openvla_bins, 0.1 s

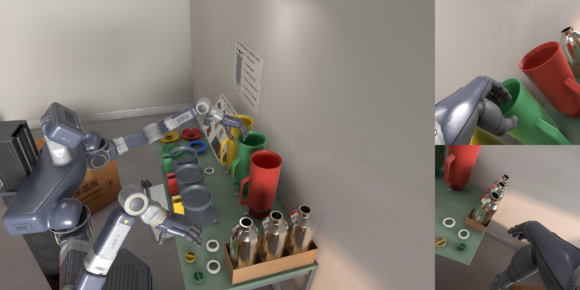R -121 299 950, -2 82 57, 99 -7 14, 96, tips 15 -12 123, 21 106 124, 4 106 125, -13 107 122, -28 104 102. L 105 -29 1459, 34 80 49, -93 19 33, 32, tips 15 -23 124, 21 -70 125, 4 -71 125, -12 -72 122, -28 -74 109. Base. Camera 1779, 2 -82 -57

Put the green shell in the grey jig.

128 128 128 128 128 128 255 128 128 128 128 128 128 128 128 128 128 128 128 128 128 128 128 135 132 128 128 128 87 128 128 128 128 128 128 128 128 128 128 128 128 128 128 128 128 128 128
